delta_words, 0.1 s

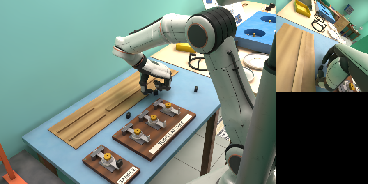R 49 724 1026, 0 100 0, 93 0 38, 15, tips 24 41 155, 25 93 157, 9 62 106, -14 57 94, -30 56 85. Base. Camera 736, -2 57 82, 100 4 0

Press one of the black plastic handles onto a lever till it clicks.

R down 5 near 1 close 1t500500500i500500500m500500500r500499500l501500499 B500500500
